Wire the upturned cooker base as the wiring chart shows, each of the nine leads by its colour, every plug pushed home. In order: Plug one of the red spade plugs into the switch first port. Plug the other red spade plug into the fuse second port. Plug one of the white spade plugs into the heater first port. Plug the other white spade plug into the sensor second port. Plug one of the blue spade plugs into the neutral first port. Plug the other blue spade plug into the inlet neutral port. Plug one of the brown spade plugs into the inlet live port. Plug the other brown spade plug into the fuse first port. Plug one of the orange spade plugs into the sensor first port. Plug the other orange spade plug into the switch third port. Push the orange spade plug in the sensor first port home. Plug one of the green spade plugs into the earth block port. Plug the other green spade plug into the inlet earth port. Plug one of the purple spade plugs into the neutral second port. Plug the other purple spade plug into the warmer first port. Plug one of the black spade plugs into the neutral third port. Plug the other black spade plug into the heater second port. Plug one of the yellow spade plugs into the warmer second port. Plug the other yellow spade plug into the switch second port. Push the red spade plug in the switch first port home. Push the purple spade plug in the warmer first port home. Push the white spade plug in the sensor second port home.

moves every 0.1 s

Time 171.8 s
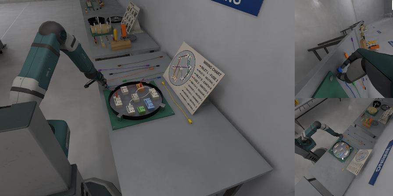C540 R430688507543589514469500595006t516532624i516562625m506543573e409565427

R500506500t500500501i499500500m500500501
Rt500497501i499504501
hold
Rt501495501i499504501
Rt501502501i500499501
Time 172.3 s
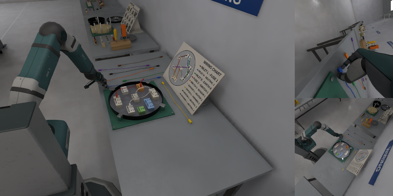C540 R430688507543589515469499595005t514532624i515561625m506543574e409566427

Ri500498501
Rt501503501
Rt501506500i500496500
Rt501507500i500495500
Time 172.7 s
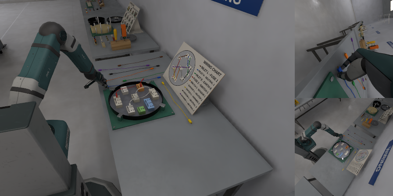C540 R430688507543589515469499595002t514534625i516560626m506543574e409565427

Rt502504499i501494500
Rt502506498i501496498
Rt502510496i501492496m500500497
Rt502515495i502488495
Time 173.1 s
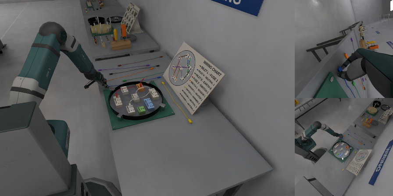C540 R430688508543589515469499595000t514536624i516559625m507543573e409566427

Rt502513496i502488496m500500497
Rm500500497
Rm500500497
hold
Rm500500497
R501504499
R501501500
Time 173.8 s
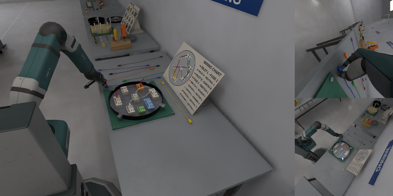C540 R430688508543589515469499595000t514536624i516559625m507544567e409566427

R500496502498500500500m500500497
R500490506498500500500
R500488517498499500500t502510497i502489497m500500497
R499491529t501506498i501493498m500501498
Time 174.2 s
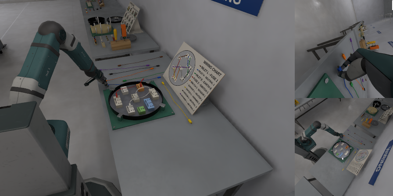C540 R430685511543589514468501595000t514536624i516559625m507544564e409565427

R498496539499498500500t501505499i501494498m500501500
R497498544500498500500
R496500546500498500500t501506498m500500502
R496501545501498500500t501508498i501493498m500500501
